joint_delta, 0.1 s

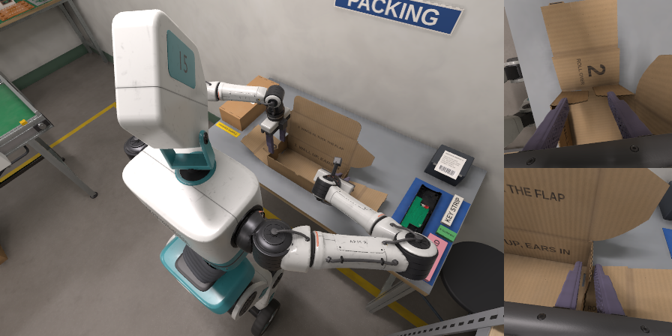R joints 80 58 -109 127 -161 66 -88, 509 -232 59, 72 -1 -69, -1 -100 0, 22. L joints 86 21 -89 87 -94 90 -25, 484 68 92, 0 0 -100, 100 -2 0, 69. Torso joints 332. Base. Camera -110 -385 976, 40 43 -81, 62 -78 -10

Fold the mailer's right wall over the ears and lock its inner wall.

R550528527551573533463500 L486494493480501493483501 T499 B500500500
